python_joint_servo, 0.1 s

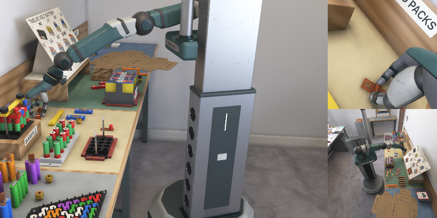R joints -96 93 26 24 8, -39 778 834, -8 0 -100, 1 100 0, 6, tips 15 32 124, 15 61 125, 7 45 63. Torso joints 746. Base. Camera -1500 742 1431, 88 -30 -37, -31 -95 4
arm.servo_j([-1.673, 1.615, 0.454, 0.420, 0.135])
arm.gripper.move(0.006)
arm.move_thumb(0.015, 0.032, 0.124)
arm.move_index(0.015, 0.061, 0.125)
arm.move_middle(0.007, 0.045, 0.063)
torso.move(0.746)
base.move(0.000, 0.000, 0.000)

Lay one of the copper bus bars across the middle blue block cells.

arm.servo_j([-1.663, 1.555, 0.598, 0.304, 0.366])
arm.gripper.move(0.000)
arm.move_thumb(0.017, 0.045, 0.120)
arm.move_index(0.018, 0.049, 0.120)
